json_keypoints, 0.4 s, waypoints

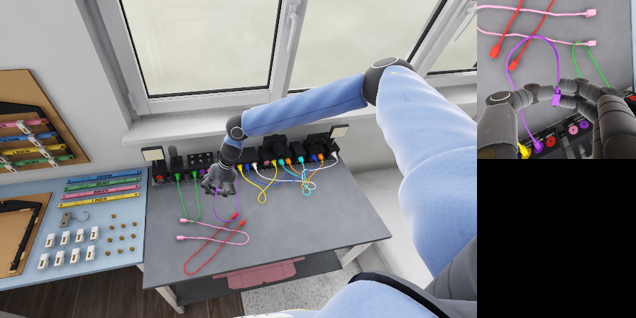R 686 -53 107, 0 24 -97, 46 86 22, 4, tips 0 -14 158, 15 11 159, -15 14 158. Base. Head -16 49. Camera 133 40 960, 63 -21 -75, -28 -96 4
{"arm": {"points": [685.3, -82.7, 223.8, 680.2, -63.7, 104.8, 691.1, -43.0, 110.0], "thumb": [0.0, -14.3, 157.6], "index": [15.2, 10.8, 159.0], "middle": [-15.2, 13.6, 158.2]}, "base": [0.0, 0.0, 0.000], "head": [-0.284, 0.851]}

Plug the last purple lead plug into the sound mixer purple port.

{"arm": {"points": [784.5, -49.6, 181.8, 778.8, -23.6, 64.3, 780.0, -4.5, 70.2], "thumb": [0.0, 4.4, 144.6], "index": [15.2, -5.3, 149.8], "middle": [-15.2, -1.6, 150.5]}}
